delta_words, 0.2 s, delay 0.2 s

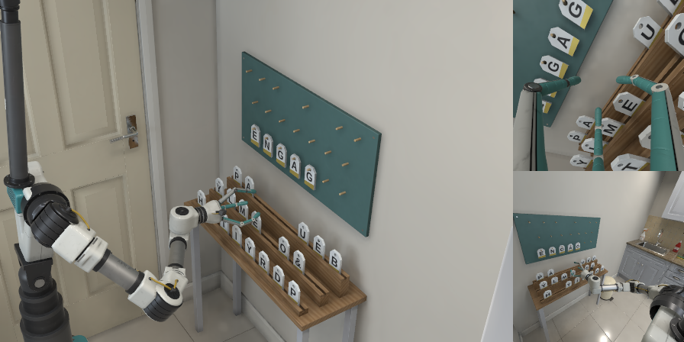R -1 1352 1975, 84 12 54, -10 99 -6, 80, tips 0 -46 199, 40 23 200, -41 23 200. Base. Camera 1536, 1 52 85, 100 -1 0

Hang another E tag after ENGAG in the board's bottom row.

R left 10 down 52 away 3 tipaway 0 open 1t500500500i500500500m501500500 B500500500
